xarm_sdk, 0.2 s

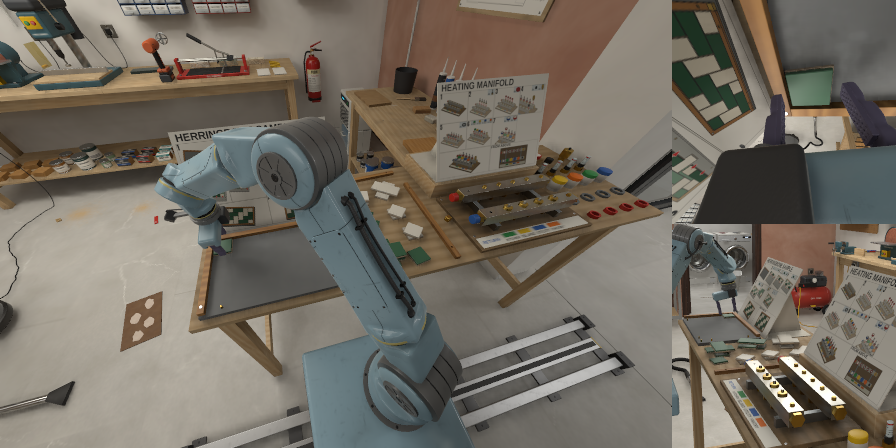R 496 373 52, 18 -2 -98, -98 0 -18, 56. Base. Head -15 47. Camera 17 165 533, 66 -17 -73, -25 -97 0
arm.set_servo_cartesian([495.9, 373.0, 52.0, -169.9, -1.1, -90.1])
arm.set_gripper_position(659)
base.move(0.0, 0.0, 0.0)
head.move(-14.6, 47.2)

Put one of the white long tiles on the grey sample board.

arm.set_servo_cartesian([497.6, 335.4, 75.1, -170.3, -1.0, -91.6])
arm.set_gripper_position(694)
base.move(0.0, -0.2, 0.0)
